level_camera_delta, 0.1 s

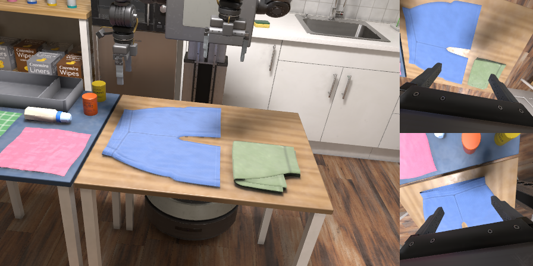R -223 522 1199, 0 100 0, 6 0 100, 110. L 114 399 1136, 0 100 0, 100 0 -6, 110. Base. Camera 723, 5 53 85, 100 -9 0

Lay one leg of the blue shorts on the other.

R500500500 L500501502500498500500
